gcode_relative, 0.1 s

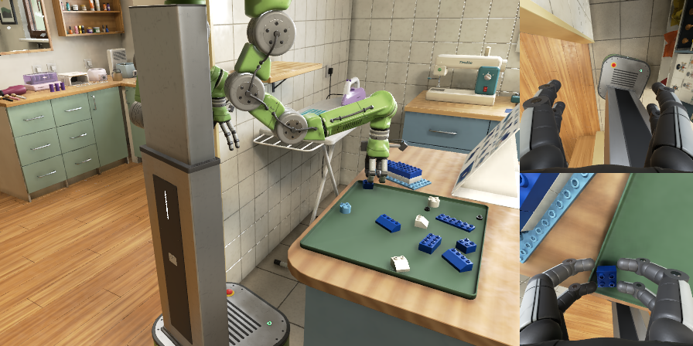R 391 -375 31, 0 0 -100, -78 -63 0, 28, tips 19 -22 131, 18 22 130, -18 22 131, -18 -22 131. L 192 200 78, 0 0 -100, 18 -98 0, 126, tips 18 74 147, 18 -74 147, -18 -74 147, -18 74 147. Base. Camera -705 -986 549, 63 68 -38, 73 -69 -1

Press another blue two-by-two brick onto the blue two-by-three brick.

T1 G91 G1 X0.3 Y-0.3 Z-2.7
